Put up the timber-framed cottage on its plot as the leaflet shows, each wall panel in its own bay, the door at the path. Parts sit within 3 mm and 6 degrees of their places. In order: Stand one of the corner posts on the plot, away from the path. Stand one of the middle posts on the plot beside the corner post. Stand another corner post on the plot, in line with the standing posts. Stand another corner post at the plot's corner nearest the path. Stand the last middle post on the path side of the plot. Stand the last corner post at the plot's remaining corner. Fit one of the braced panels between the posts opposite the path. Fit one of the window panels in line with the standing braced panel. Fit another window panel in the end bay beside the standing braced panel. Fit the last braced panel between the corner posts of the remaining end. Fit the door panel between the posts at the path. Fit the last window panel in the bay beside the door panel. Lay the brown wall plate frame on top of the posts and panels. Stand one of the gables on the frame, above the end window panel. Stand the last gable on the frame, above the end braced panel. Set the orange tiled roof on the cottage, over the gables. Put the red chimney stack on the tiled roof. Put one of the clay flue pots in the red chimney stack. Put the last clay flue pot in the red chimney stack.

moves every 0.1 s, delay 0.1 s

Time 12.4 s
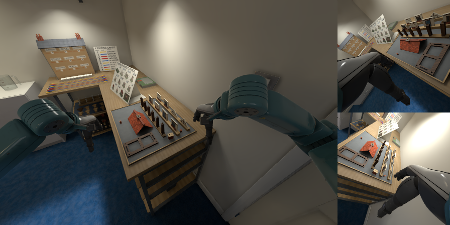C538 R530579326500600500481500598096t515488623i521606624m504606625e601562297 L422594329500600500520500402096t515512623i521394624m504394625e383574254 E489537

hold
B500501499
B499504495
B497507491
B496511486
B496515482
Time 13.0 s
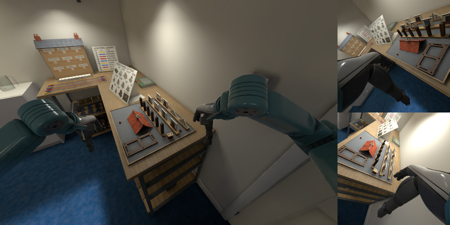C538 R530579326500600500481500598096t515488623i521606624m504606625e601562297 L422594329500600500519500402096t515512623i521394624m504394625e383574254 E489537

B495519477
B493522472
B492525468
B491529464
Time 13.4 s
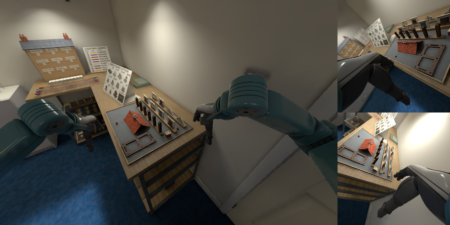C538 R530579326500600500481500598096t515488623i521606624m504606625e601562297 L422594329500600500519500402096t515512623i521394624m504394625e383574254 E489537

B491532460
B490535456
B489538452
B488542448
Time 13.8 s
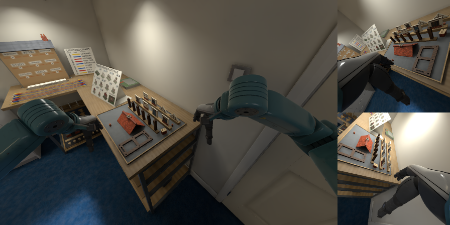C538 R530579326500600500481500598096t515488623i521606624m504606625e601562297 L422594329500600500519500402096t515512623i521394624m504394625e383574254 E489537

B488545445
B488547442
B487550438
B486552435
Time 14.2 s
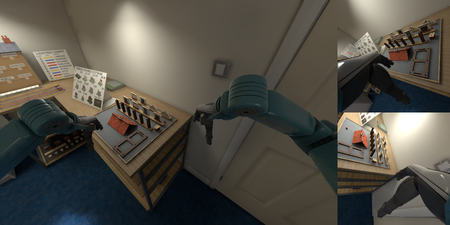C538 R530579326500600500481500598096t515488623i521606624m504606625e601562297 L422594329500600500519500402096t515512623i521394624m504394625e383574254 E489537

B485555432
B485557429
B485559427
B485561425
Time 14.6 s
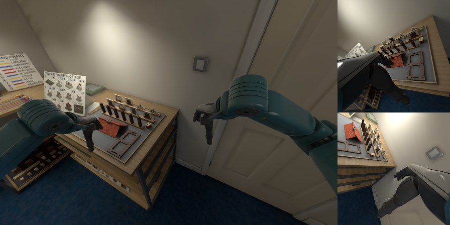C538 R530579326500600500481500598096t515488623i521606624m504606625e601562297 L422594329500600500519500402096t515512623i521394624m504394625e383574254 E489537

B484562423
B484564421
B484565419
B484567418
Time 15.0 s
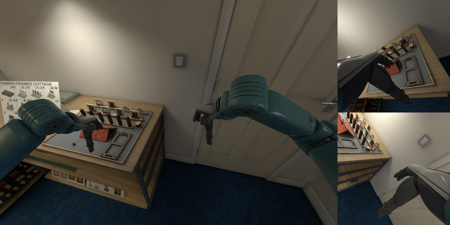C538 R530579326500600500481500598096t515488623i521606624m504606625e601562297 L422594329500600500519500402096t515512623i521394624m504394625e383574254 E489537

B483567417
B483568416
B483569415
B483569415
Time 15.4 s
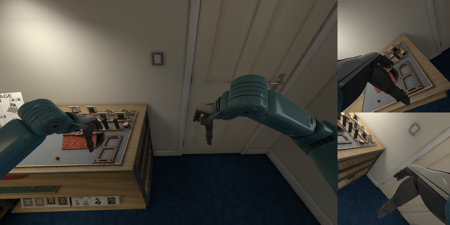C538 R530579326500600500481500598096t515488623i521606624m504606625e601562297 L422594329500600500519500402096t515512623i521394624m504394625e383574254 E489537

B483569415
B484569415
B484568415
B483567416
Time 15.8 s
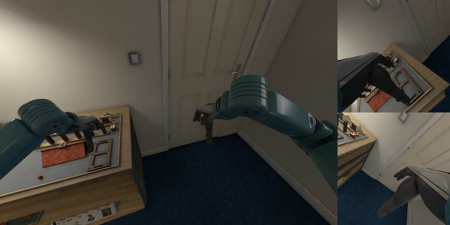C538 R530579326500600500481500598096t515488623i521606624m504606625e601562297 L422594329500600500519500402096t515512623i521394624m504394625e383574254 E489537

B483567417
B484566418
B484565419
B484564421
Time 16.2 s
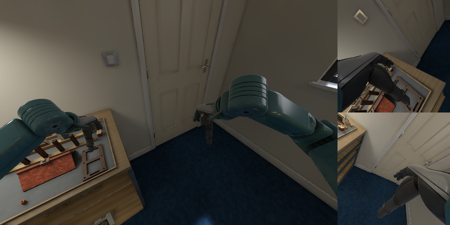C538 R530579326500600500481500598096t515488623i521606624m504606625e601562298 L422594329500600500519500402096t515512623i521394624m504394625e383574254 E489537

B484563423
B484561425
B485558427
B485556430
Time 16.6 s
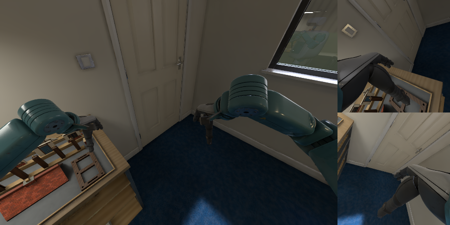C538 R530579326500600500481500598096t515488623i521606624m504606625e601562297 L422594329500600500519500402096t515512623i521394624m504394625e383574254 E489537

B486554433
B486552435
B487550438
B487547442
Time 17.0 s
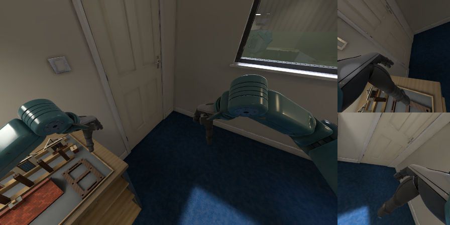C538 R530579326500600500481500598096t515488623i521606624m504606625e601562297 L422594329500600500519500402096t515512623i521394624m504394625e383574254 E489537

B488544446
B489541449
B489538452
B490534456
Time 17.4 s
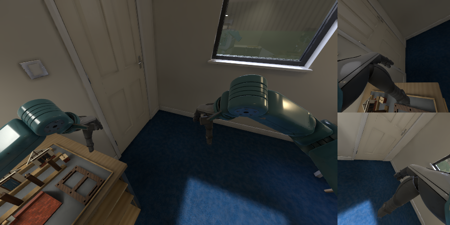C538 R530579326500600500481500598096t515488623i521606624m504606625e601562297 L422594329500600500519500402096t515512623i521394624m504394625e383574254 E489537

B491531461
B492528465
B492525469
B493522473
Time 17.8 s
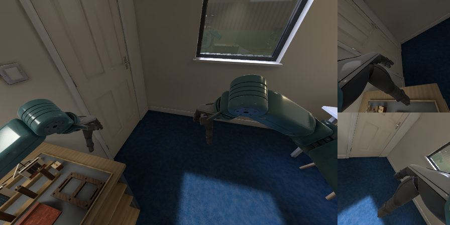C538 R530579326500600500481500598096t515488623i521606624m504606625e601562297 L422594329500600500519500402096t515512623i521394624m504394625e383574254 E489537

B494518478
B496514482
B497510487
B498507491
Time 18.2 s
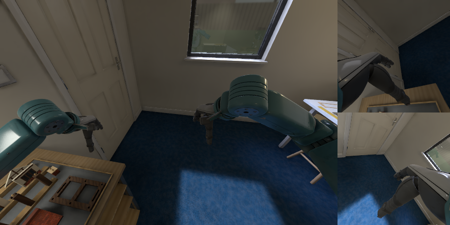C538 R530579326500600500481500598096t515488623i521606624m504606625e601562297 L422594329500600500519500402096t515512623i521394624m504394625e383574254 E489537

hold
hold
hold
hold
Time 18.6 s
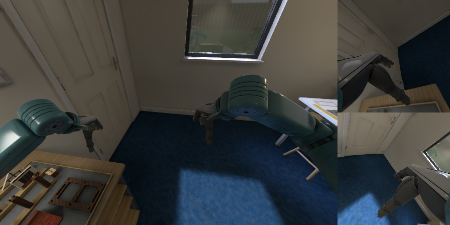C538 R530579326500600500481500598096t515488623i521606624m504606625e601562297 L422594329500600500519500402096t515512623i521394624m504394625e383574254 E489537

hold
hold
E511501
E536503
E569505
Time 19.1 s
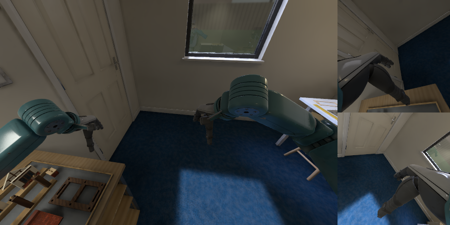C538 R531579326500600500481500598096t515488623i521606624m504606625e601562296 L423594330500600500519500402096t515512623i521394624m504394625e383574255 E489537

E601507
E623509
E633510
E628509
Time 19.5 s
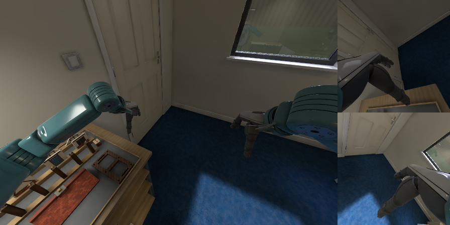C539 R565578307500600500519500598096t515488623i521606624m504606625e620561254 L466593350500600500481500402096t515512623i521394624m504394625e401574296 E511539

E608508
E576506
hold
hold
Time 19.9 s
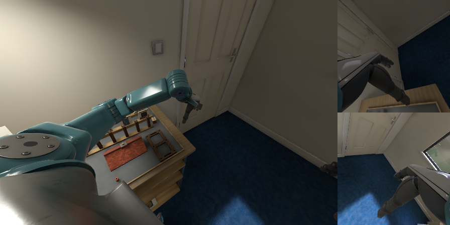C541 R595577266500600500564500577096t515488623i521606624m504606625e618560193 L529592351500600500436500423096t515512623i521394624m504394625e446573334 E539541

hold
hold
hold
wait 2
R500498500e500495499 L500498500
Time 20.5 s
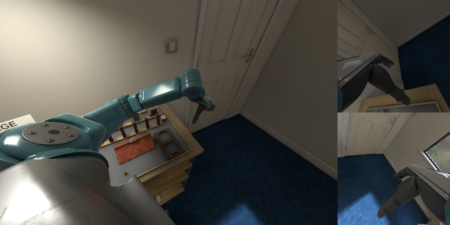C542 R597577260500600500568500573096t515488623i521606624m504606625e615560186 L537592349500600500432500427096t515512623i521394624m504394625e453573337 E543541

R500491500e501483495 L500491500e503499495
R499482499e500471493 L500482499e505496491
R499476499e499467493 L499476499e506490490
R500475500e498468494 L499475500e505487491
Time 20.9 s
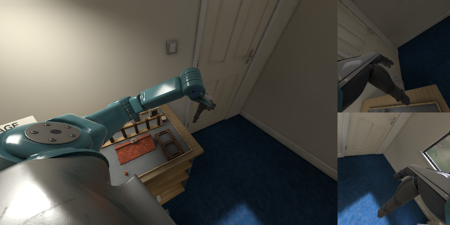C542 R597577261500600500568500573096t515488623i521606624m504606625e616557185 L537592349500600500432500427096t515512623i521394624m504394625e455575336 E543541

R501478500e498471495 L500479501e505487491
R501484500e497475494 L501484501e504489490
R500492501e498484495 L501492500e504497491
Le503503495
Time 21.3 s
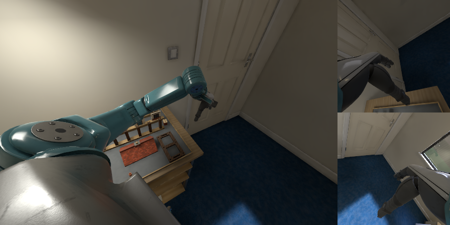C542 R600577263500600500568500573096t515488623i521606624m504606625e617554185 L539592352500600500432500427096t515512623i521394624m504394625e459579334 E543541

hold
hold
R500499500
hold
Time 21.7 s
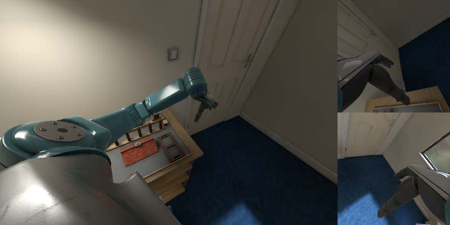C542 R600578263500600500568500573096t515488623i521606624m504606625e617554185 L540592352500600500432500427096t515512623i521394624m504394625e460581333 E543541

Le495492505
Le488480512
Le485473515
Le486471514
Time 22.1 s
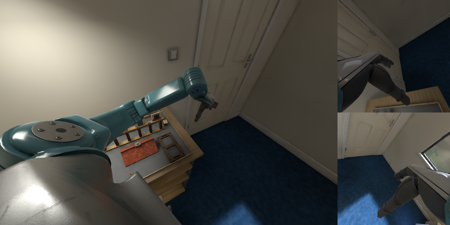C542 R600577263500600500568500573096t515488623i521606624m504606625e617554185 L540592352500600500432500427096t515512623i521394624m504394625e458577336 E543541

Le488471512
L500500500e490471510
Le491471509
Le493473507
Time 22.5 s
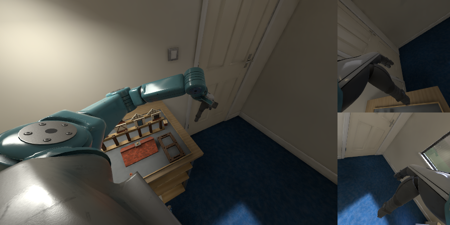C542 R600577263500600500568500573096t515488623i521606624m504606625e617554185 L540592352500600500432500427096t515512623i521394624m504394625e453565341 E543541

Le494473506
Le495472505
Le497479503
hold
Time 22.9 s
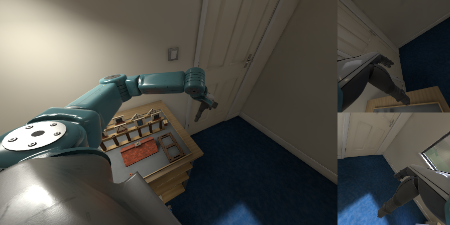C542 R600578263500600500568500573096t515488623i521606624m504606625e617554185 L540592352500600500432500427096t515512623i521394624m504394625e450553344 E543541

hold
hold
hold
Li499500500m500513500
Li496500500m500539491
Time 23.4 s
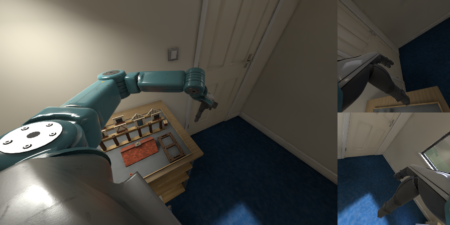C542 R600578263500600500568500573096t515488623i521606624m504606625e617554185 L540593352500600500432500427096t515512623i521394624m504394625e450551344 E543541

Li495500500m501557468
Li495500500m502548453
Lm502525458
Lm501507477
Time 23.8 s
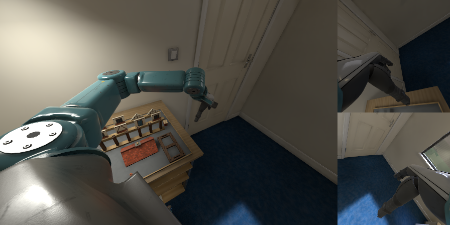C542 R600578263500600500568500573096t515488623i521606624m504606625e617554185 L540593352500600500432500427073t515512623i516395624m505454589e450551344 E543541

hold
hold
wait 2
B497502500
B490507500
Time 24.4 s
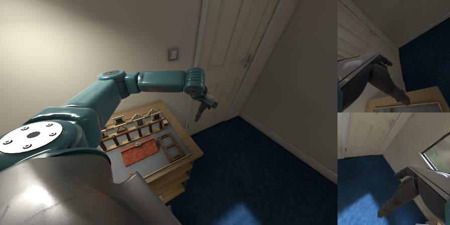C542 R600578263500600500568500573096t515488623i521606624m504606625e617554185 L540593352500600500432500427072t515512623i515395624m506457575e450551344 E543541

B480514499
B470521499
B461526498
B455530498
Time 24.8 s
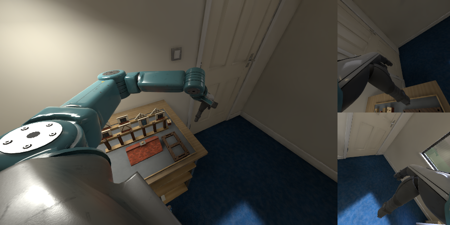C542 R600578263500600500568500573096t515488623i521606624m504606625e617554185 L540593352500600500432500427072t515512623i515395624m506457575e449551344 E543541

B451534498
B448536498
B448535498
B450534498
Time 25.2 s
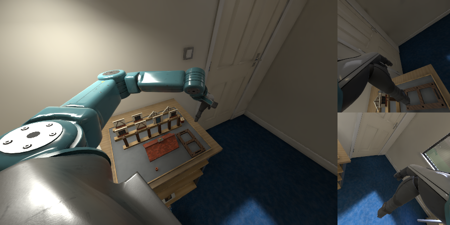C542 R600578263500600500568500573096t515488623i521606624m504606625e617554185 L540593352500600500432500427072t515512623i515395624m506457575e450551344 E543541

B454531498
B460527498
B468522498
B476517499
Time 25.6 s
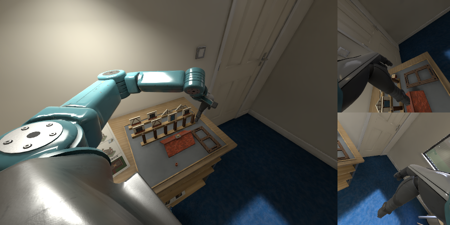C542 R600577263500600500568500573096t515488623i521606624m504606625e618554185 L540592352500600500432500427072t515512623i515395624m506457575e450551344 E543541

B486510500
hold
hold
hold
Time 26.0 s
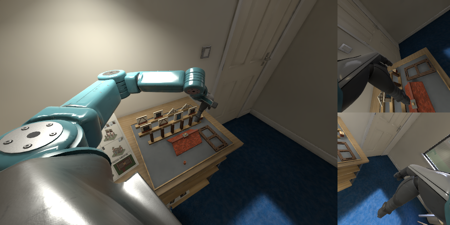C542 R600577263500600500568500573096t515488623i521606624m504606625e618554185 L540592352500600500432500427072t515512623i515395624m506457575e451551344 E543541

hold
hold
hold
hold
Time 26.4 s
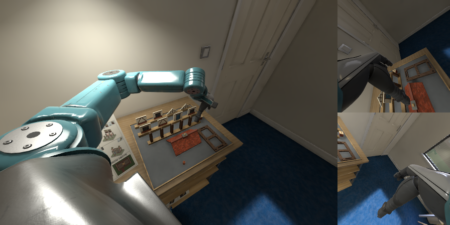C542 R600578263500600500568500573096t515488623i521606624m504606625e618554185 L540592352500600500432500427072t515512623i515395624m506457575e450551344 E543541

hold
hold
hold
hold
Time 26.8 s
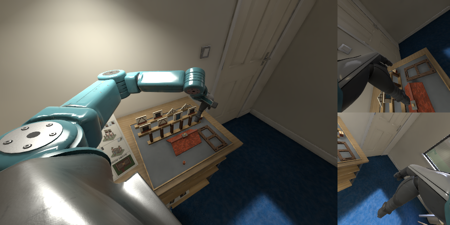C542 R600578263500600500568500573096t515488623i521606624m504606625e617554185 L540593352500600500432500427072t515512623i515395624m506457575e450551344 E543541

hold
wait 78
L496502501501503501500t500499501i500506502
L492505502502506502500t500493502i500512502
L486508504503511503500t500489501i500516501
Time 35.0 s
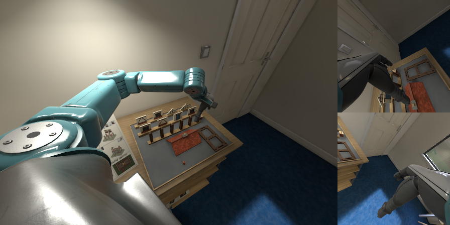C542 R600578263500600500568500573096t515488623i521606624m504606625e617554185 L539593352500600500431500428071t515512623i515396624m506457575e449551344 E543541

L483510505504515504500t500488501i500512500
L482511504504518504500t500489500i500509500
L483510504504519503500t500490500i500511500
L484509504504519502500t500489500i500512500
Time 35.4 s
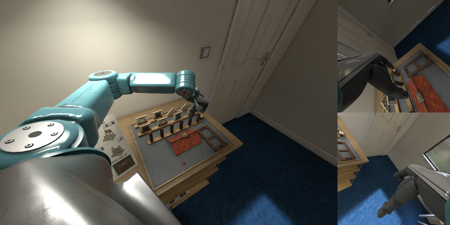C542 R600578263500600500568500573096t515488623i521606624m504606625e617554185 L532597354495600506417500444050t515499625i515412625m506457575e441551343 E543541

L485509504503519501500t500489500i500511500
L486509504502519501500t500490500i500511500
L487508504502519501500t500490500i500505500
L487508504503519501500t500491500i500505500
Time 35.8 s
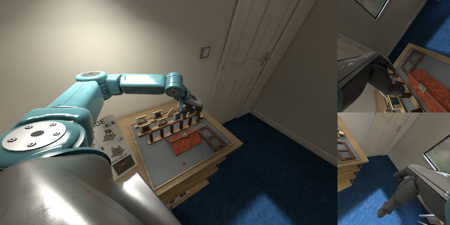C542 R600578263500600500568500573096t515488623i521606624m504606625e617554185 L526601356496599513405500469031t515487625i515426626m506457575e432551341 E543541

L487508504503519500500t500499500
L487508504502519500500t501493498i501513497m500500498
L488508504501519500500t500498500i500501500m500499500
L488508504501519500500t500493499i500506499m500500499
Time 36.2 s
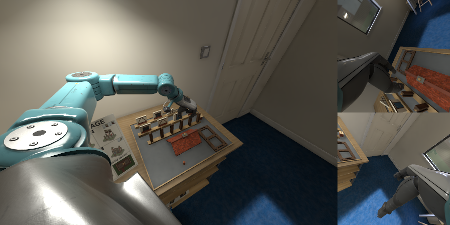C542 R600578263500600500568500573096t515488623i521606624m504606625e617554185 L521604358500598517400500497021t515480625i516432625m506457574e426550339 E543541

L489507504502519500500t501483496i502513496m500500498
L489507505502519500500t499500500i500498500m500500501
L489508506501519500500t500503501i499493501m500500501
L489508506501520500500
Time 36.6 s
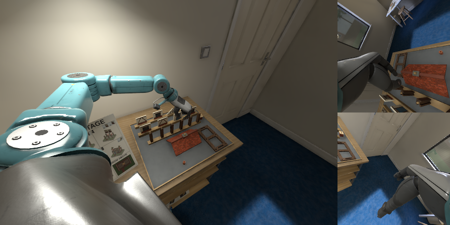C542 R600578263500600500568500573096t515488623i521606624m504606625e617554185 L516607360505598519403500525003t516468622i517443623m506457572e424551337 E543541

L489508506501520500500
L489508506501520500500
L489508506500519500500e507502503
L490509507500519500500e510502504
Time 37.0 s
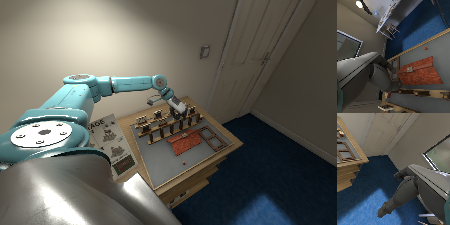C542 R600578263500600500568500573096t515488623i521606624m504606625e617554185 L511610362511598518414500551017t515476624i515431625m506456574e424553338 E543541

L490509508501519500500
L490510508500520500500
L490510508500520500500
L491511510500519500500
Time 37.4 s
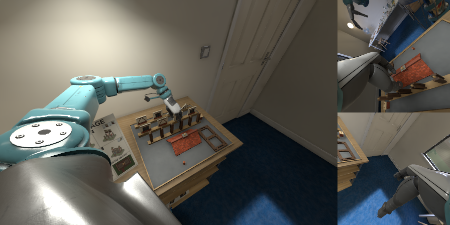C542 R600578263500600500568500573096t515488623i521606624m504606625e617554185 L507614365516598514432500574017t515476624i515431625m506456574e429554339 E543541

L491512510500517501500
L494514506500512501500
L497515503500506501500
L498511501
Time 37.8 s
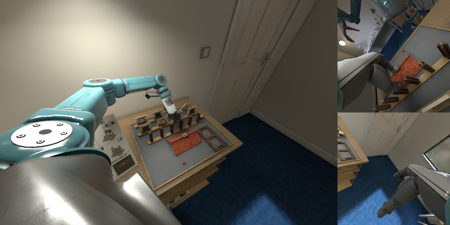C542 R600578263500600500568500573096t515488623i521606624m504606625e617554185 L504619369519598509452501588017t515476624i515431625m506456574e436558341 E543541

L499504500501501500500
L500500500
hold
hold
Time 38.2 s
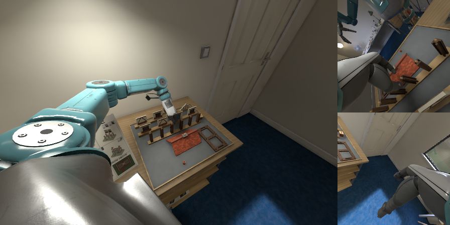C542 R600578263500600500568500573096t515488623i521606624m504606625e617554185 L503622369519598509454500589017t515476624i515431625m506456574e437559341 E543541

hold
L501506500
L501512500500499500500
L501517500
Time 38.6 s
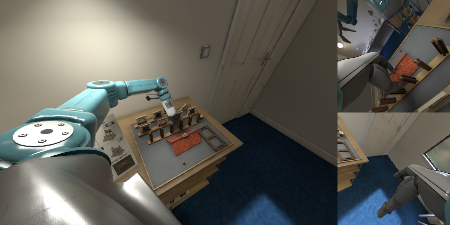C542 R600578263500600500568500573096t515488623i521606624m504606625e617554185 L504624369519598510454500589017t515476624i515431625m506456574e438559341 E543541

L500519500
L500517500
L500514500
hold
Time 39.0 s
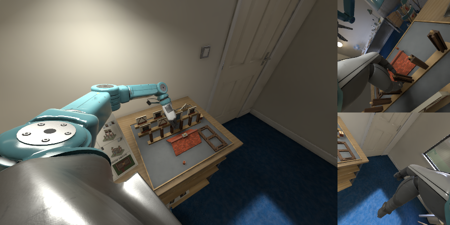C542 R600578263500600500568500573096t515488623i521606624m504606625e617554185 L504631369519598510453500589017t515476624i515431625m506456574e439562340 E543541

hold
L500500500
hold
Lt500496500i500502500
Lt500494500i500504500
hold
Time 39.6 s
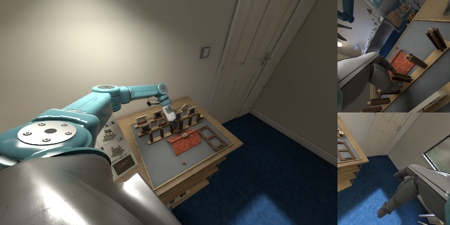C542 R600578263500600500568500573096t515488623i521606624m504606625e617554185 L504632369519598510453500588015t515475624i515432625m506456574e440563340 E543541

Lt500495500i500504500
Lt500496500i500504500
Lt500496500i500504500
Lt500496500i500504500
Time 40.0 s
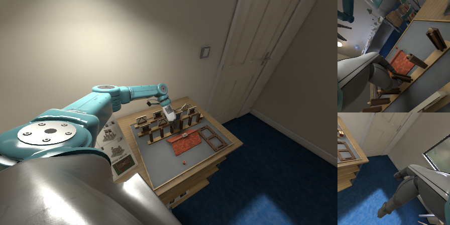C542 R600578263500600500568500573096t515488623i521606624m504606625e617554185 L504632369519598510453500588007t515469625i516437625m506457574e440563340 E543541

Lt499495500i500505500
Lt500499500i500501500
Lt501495498i501506498m500500499
Lt502490496i502510496m500500497
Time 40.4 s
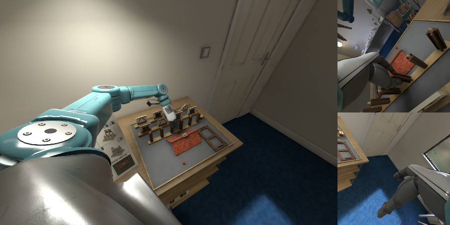C542 R600578263500600500568500573096t515488623i521606624m504606625e617554185 L504632369519598510453500588004t515467625i515439626m506457574e440563340 E543541

Lt501487495i502512495
L500499500i502511496m500500497
L500493500t501487496m500500497
L500485500m500500497
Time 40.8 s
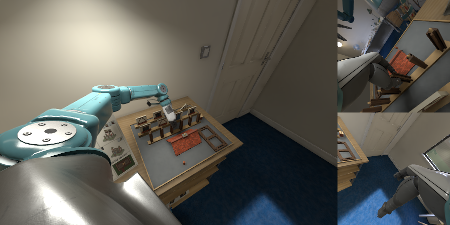C542 R600578263500600500568500573096t515488623i521606624m504606625e617554185 L504632369518598510453500588002t516466624i516440625m506456571e440563340 E543541

L500477500m500500497e495487503
L500472500
L499469500m500500497
L498466499499499500500
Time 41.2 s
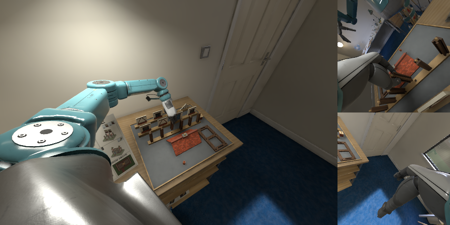C542 R600578263500600500568500573096t515488623i521606624m504606625e617554185 L504622369518598510453500588002t516465624i516440625m506456568e438559341 E543541

L496462496499497500500
L494459494500495500500m500500497
L489455491500493500500
L484453488500490501500
